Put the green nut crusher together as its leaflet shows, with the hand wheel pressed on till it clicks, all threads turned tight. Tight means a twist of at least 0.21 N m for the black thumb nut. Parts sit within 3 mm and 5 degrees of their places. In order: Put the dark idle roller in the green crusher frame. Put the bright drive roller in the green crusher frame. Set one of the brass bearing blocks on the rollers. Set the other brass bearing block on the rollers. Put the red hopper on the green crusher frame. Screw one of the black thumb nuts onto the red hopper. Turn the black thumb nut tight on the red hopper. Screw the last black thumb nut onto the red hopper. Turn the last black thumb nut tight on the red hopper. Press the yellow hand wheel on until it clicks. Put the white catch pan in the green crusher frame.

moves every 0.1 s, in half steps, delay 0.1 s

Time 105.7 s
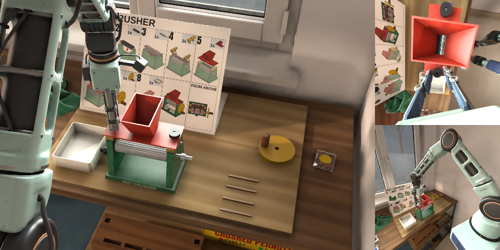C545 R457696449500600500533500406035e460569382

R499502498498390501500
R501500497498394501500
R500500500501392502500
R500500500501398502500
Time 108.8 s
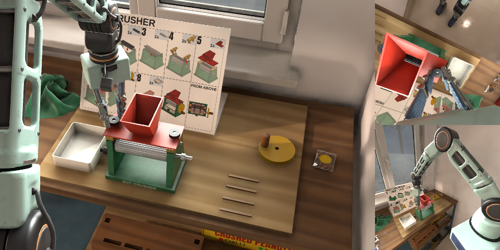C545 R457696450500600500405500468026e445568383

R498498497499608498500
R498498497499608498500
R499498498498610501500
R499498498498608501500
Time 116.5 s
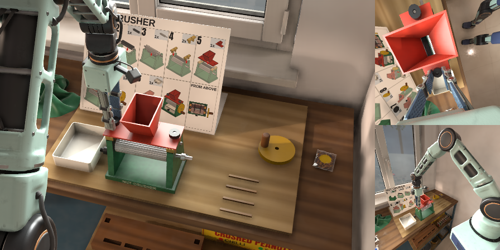C545 R456696450500600501450500413027e451568383

R501498497499610498500e456502505
R501498497499608498500
R501498497500608500500
R500498496500608500500
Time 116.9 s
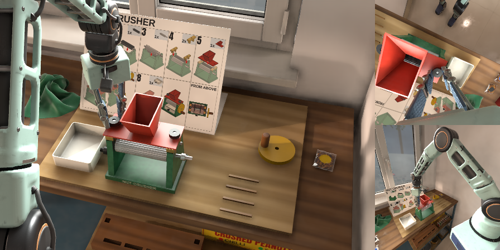C545 R457696450500600500405500468027e444569384

R498498497497608499500
R498498497497608499500e456512505
R498498497498610501500
R498498497500610500500
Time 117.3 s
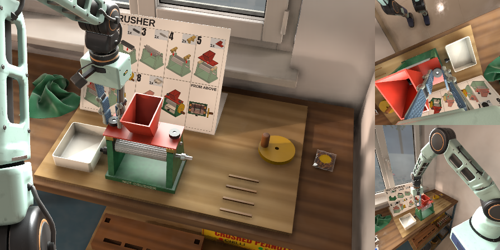C545 R457697450500600500417500556027e435571385

R496498498500608500500
R496498498500606500500
R496498498498608501500e456518505
R497498499498606501500
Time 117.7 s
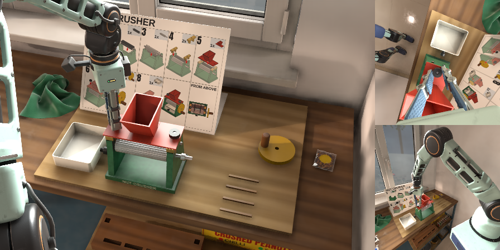C545 R457697449500600501475499597027e429573385

R496498500499608498500
R496498500499610498500
R496498500500608500500
R496498500500608500500
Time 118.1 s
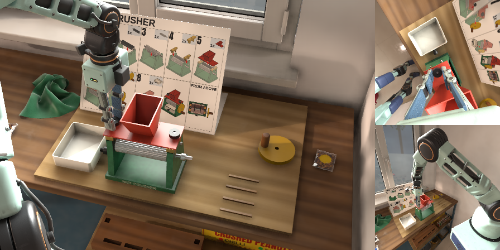C545 R457697449500600500554500584027e420577386

R497498502500608500500
R497498502500608500500e467526503
R497496502500606500500
R497496502500600500500
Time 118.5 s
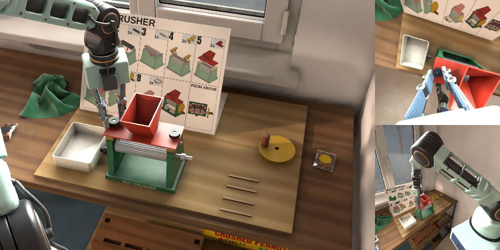C545 R457697449500600500598500518027e414582387

R498496504500566500500
R498496504500528500510
R499496503501508502507
hold
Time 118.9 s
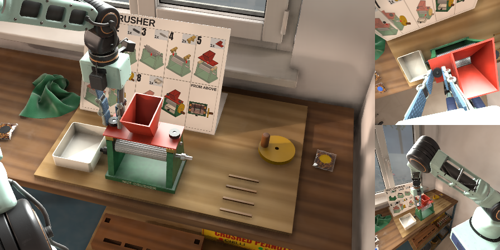C545 R457697449500600499595500467028e410585387

hold
R499502498499492498500
R499502498499456498500e503496498
R499502498500416500500
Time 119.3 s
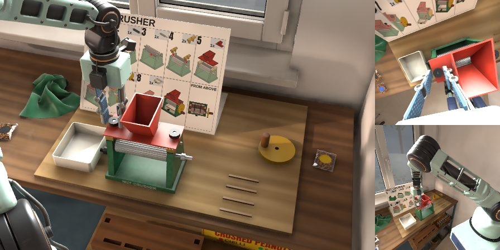C545 R457696449500600500595500469034e410585387

R500500500500398500500
R501498502500396500500
R500500500500394500500e528478497
R500500500501394502500
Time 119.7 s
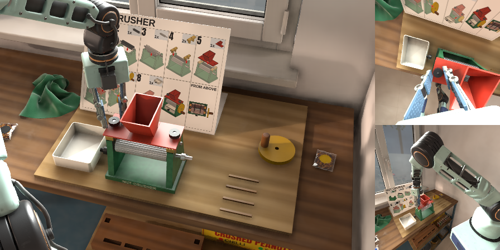C545 R457696449500600500588500547034e417579386

R500500500501396502500
R502500499500394500500
R500500500500394500500e528482497
R500500500500396500500
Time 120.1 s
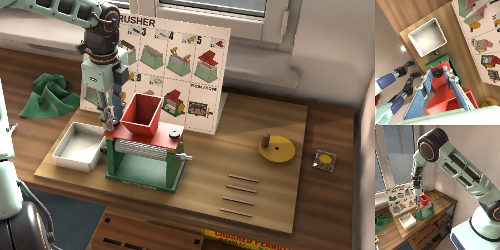C545 R457696449500600500537500593034e423576386

R500500500500394500500
R502500499500396500500
R500498500501394502500
R500500500501394502500
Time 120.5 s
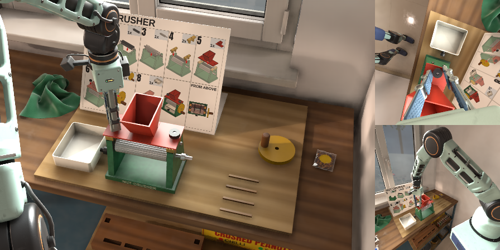C545 R457696449500600500460500592034e430572385

R500500500500396500500e528492497
R500500500500396500500
R499500498500396500500
R502500499500394500500
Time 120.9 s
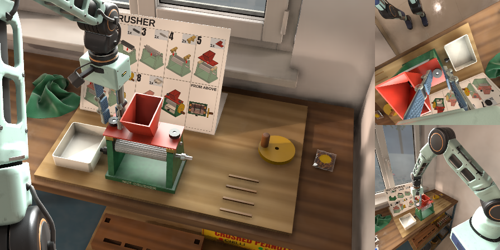C545 R456696449500600500403500526034e439569384

R500500500500394500500
R500500500500396500500
R500500500500396500500
R500500500500396500500
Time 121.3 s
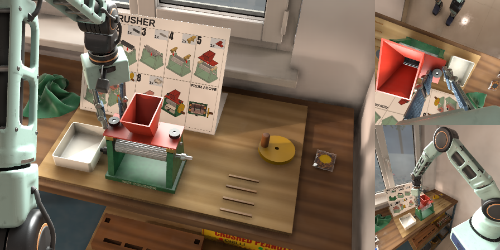C545 R457696449500600500410500457034e445568384

R500500500500394500500e530500499
R500500500498396501500
R499500498498396501500
R502500499501394502500
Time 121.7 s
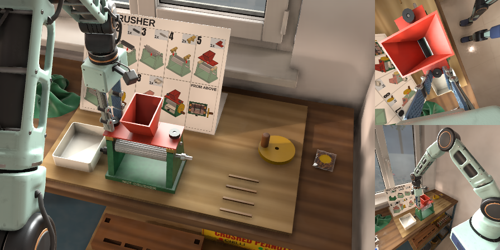C545 R456696449500600500467500406034e452568383

R500500500501396502500
R500500500500396500500
R500502500500394500500
R500502500500402500500e527506498
